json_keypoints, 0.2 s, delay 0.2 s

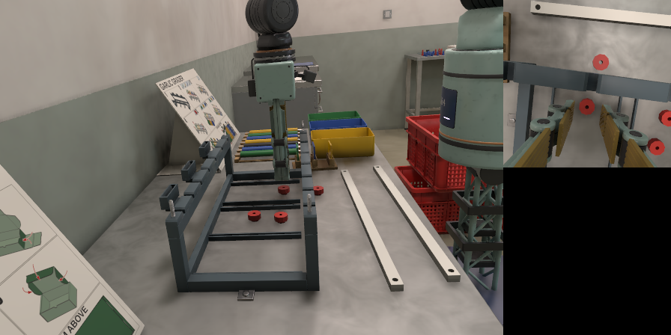R 647 429 69, 0 0 -100, 0 100 0, 41. Base. Camera 599 1302 372, 13 -94 -32, -99 -10 -9
{"arm": {"points": [646.7, 428.8, 189.1, 646.5, 398.5, 69.1, 646.6, 459.7, 69.2]}, "base": [0.0, 0.0, 0.000]}

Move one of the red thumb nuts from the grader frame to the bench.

{"arm": {"points": [646.5, 428.2, 155.6, 646.4, 397.7, 35.6, 646.5, 459.3, 35.7]}, "base": [-0.1, 0.0, 0.000]}
